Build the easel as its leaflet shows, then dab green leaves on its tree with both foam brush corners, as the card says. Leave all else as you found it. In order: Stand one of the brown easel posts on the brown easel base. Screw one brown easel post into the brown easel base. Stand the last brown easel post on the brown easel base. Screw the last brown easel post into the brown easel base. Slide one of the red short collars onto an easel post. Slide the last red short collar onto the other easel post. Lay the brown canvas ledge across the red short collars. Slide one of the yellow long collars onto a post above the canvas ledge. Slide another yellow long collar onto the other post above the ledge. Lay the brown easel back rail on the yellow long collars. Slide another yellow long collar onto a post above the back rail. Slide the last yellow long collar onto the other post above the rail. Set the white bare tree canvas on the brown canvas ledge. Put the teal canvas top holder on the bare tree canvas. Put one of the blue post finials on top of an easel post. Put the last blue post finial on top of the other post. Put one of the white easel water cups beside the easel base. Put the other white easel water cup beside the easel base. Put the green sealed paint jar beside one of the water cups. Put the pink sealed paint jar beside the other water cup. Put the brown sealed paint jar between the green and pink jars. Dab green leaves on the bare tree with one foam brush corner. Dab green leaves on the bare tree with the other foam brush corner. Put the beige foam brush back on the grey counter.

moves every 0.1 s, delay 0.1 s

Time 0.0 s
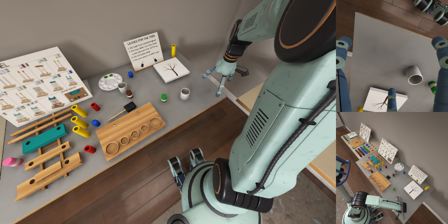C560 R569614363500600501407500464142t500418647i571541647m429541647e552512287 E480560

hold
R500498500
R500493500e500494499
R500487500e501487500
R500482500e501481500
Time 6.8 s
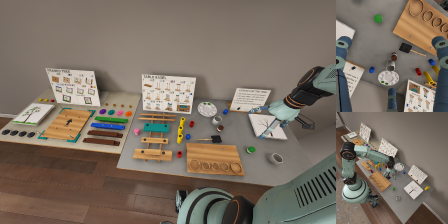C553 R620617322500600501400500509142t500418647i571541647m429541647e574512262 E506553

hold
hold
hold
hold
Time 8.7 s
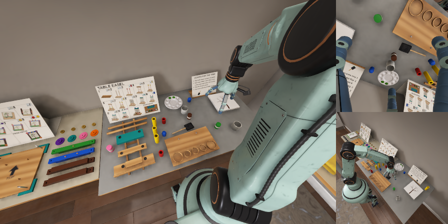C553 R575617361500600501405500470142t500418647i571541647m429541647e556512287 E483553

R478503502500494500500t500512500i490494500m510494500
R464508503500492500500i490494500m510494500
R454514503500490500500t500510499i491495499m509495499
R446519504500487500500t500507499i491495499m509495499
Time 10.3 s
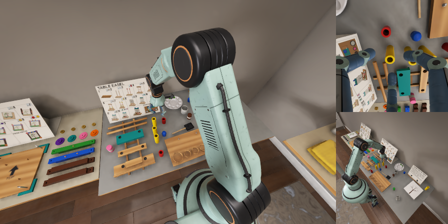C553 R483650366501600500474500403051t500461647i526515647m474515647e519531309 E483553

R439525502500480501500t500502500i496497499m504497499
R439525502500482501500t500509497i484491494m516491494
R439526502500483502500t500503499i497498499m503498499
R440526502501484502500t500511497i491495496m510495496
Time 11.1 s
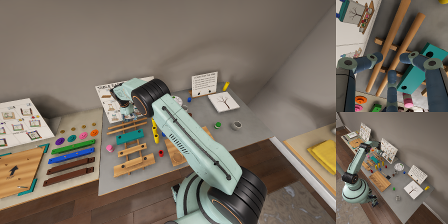C553 R431672367501600500525499403036t500472646i522513646m478513646e488567315 E483553

R480514502501495501500
R491507501
hold
R499500501500500501500
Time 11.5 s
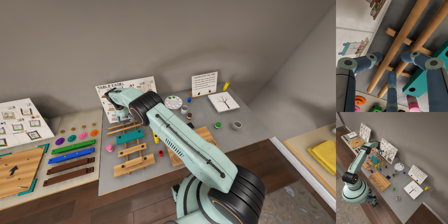C553 R423677367501600500531500405040t500472647i524514646m476514646e483580315 E483553

R500500501
hold
R500501500
R501505498500498500500
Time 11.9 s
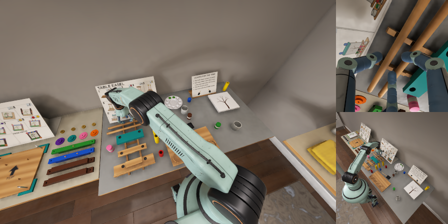C553 R423677367500600500531500405040t500472647i524514646m476514646e483580315 E483553

R502511496500497500500
R501517497
R500520499500499500500
R500518500
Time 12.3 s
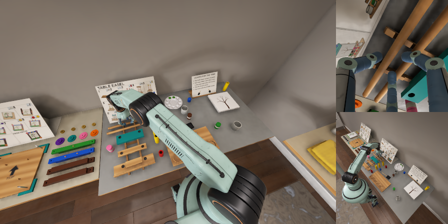C553 R423683366500600500534500406040t500472647i524514646m476514646e482581315 E483553

R500513500
R500507500
R500502500
hold
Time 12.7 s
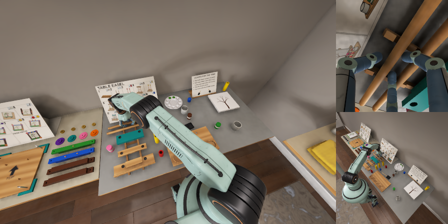C553 R423687366500600500534500406040t500472647i524514646m476514646e482586315 E483553

hold
Rt500505500i496498500m504498500
hold
Rt500505500i496498500m504498500
Rt500505500i496497500m504497500
Rt500505500i496497500m504497500
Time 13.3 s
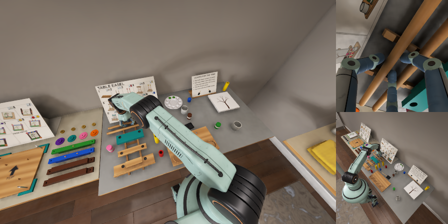C553 R423687366500600500534500406031t500477647i521512647m479512647e482586315 E483553

Rt500505500i496497500m504497500
Rt500500499i495497500m500499500
Ri495497500
Rt500500499i495496499m499500499
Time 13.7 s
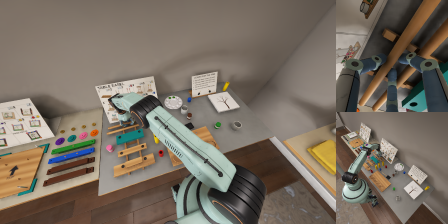C553 R423687366500600500534500406025t500480647i517511647m482511647e482586315 E483553

Rt500504499i497498498m504498498
Rt500509497i492495495m510494496
Rt500514494i487491492m515491493
R500499500t500515494i487490492m514490493
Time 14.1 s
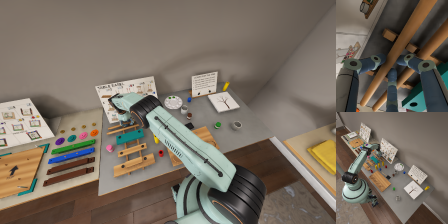C553 R423687366500600500534500406020t500480647i513509646m484510646e482586315 E483553

R500492500t500515493i491490493m509491494
R500485500i496490496m504492497
R500482500t500514494i498490497m502491498
R500485500i498489497m501491497
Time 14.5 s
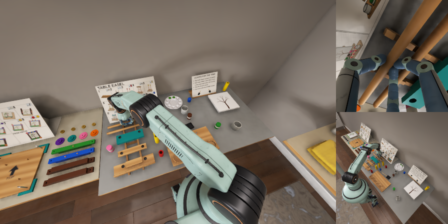C553 R423685366500600500534500406011t500480647i506508643m492508643e482583315 E483553

R500491500
Rt500515493i499489497m501490497
hold
Ri500489497m500491498
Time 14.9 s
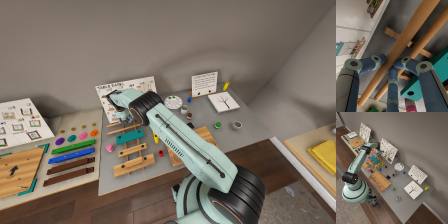C553 R423680366500600500534500406011t500479647i507507643m492507643e483580315 E483553

R501498500
R506492498501501497500t500516492i501489498m499490498
R513484495502501494500
R523475489503502490500
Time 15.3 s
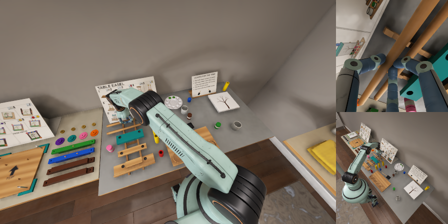C553 R425679366502600501534500406012t500479647i507507644m492507643e483578314 E483553

R534468485505502486500
R542464482506503482500t500517492i502489498m498490498
R546461480505504479500
R548461479505504477500
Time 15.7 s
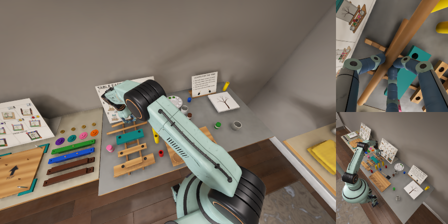C553 R439666360521598507530501405012t500479647i507506644m491506643e485562309 E483553

R549462480506503476500
R550462480506504474500
R549463481506505473500
R550464481505504472500
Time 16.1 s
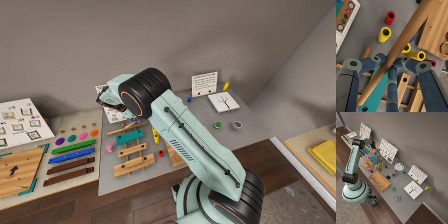C553 R462649351553584513525500403012t500479647i507506644m491506643e488549302 E483553

R552466481505504471500
R553472482505505471500t500518491
R556480481505505470500
R558495480504505470500
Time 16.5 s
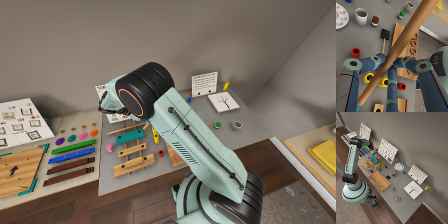C553 R485634343582555515518499402012t500479647i507506644m491506643e490544298 E483553

R558509479503505471500
R552521482503505475500
R542526486502504480500
R528524491501503485500
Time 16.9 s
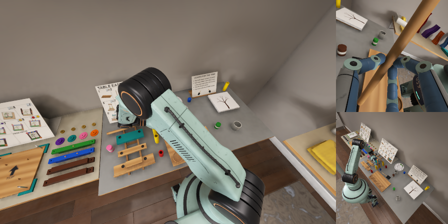C553 R511635335598517511511500401012t500479647i507506644m491506643e488551303 E483553

R516519495501502490500
R507511497
R502503499
hold
